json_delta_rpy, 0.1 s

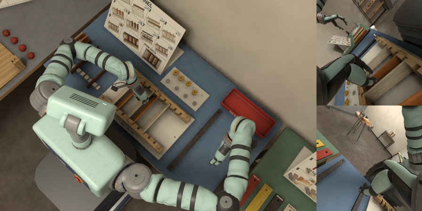R 362 -401 1048, 0 1 -100, -100 0 0, 35, tips 13 15 104, 18 63 105, 3 63 106. L 358 25 935, 0 0 -100, -6 100 0, 5, tips 12 -26 105, 13 -52 106, 5 -36 62. Base. Camera 6 -306 2305, 27 18 -95, 67 -74 5

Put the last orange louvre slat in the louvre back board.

{"right": {"grip": 0.44}, "left": {"position": {"x": 0.1, "y": 23.9, "z": 0.1}}}
